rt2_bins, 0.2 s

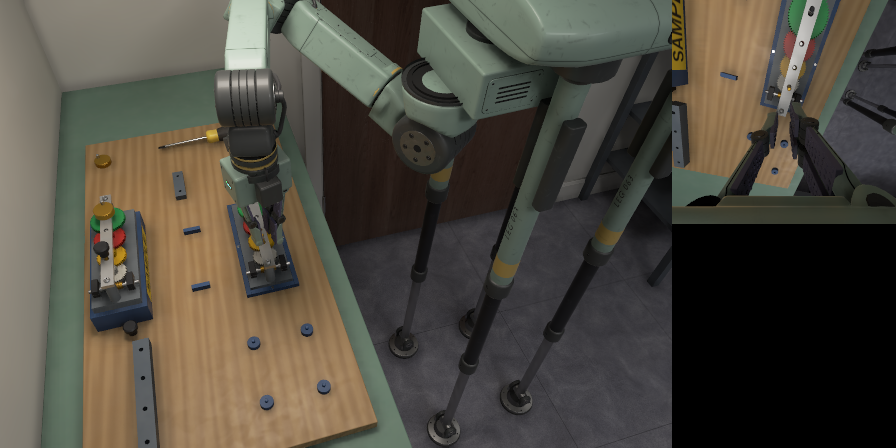R 549 86 142, 0 0 -100, -98 -22 0, 15. Base. Camera 634 658 791, -22 -63 -74, -95 33 1

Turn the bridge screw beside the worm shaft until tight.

0 126 96 139 128 128 137 224 128 128 128
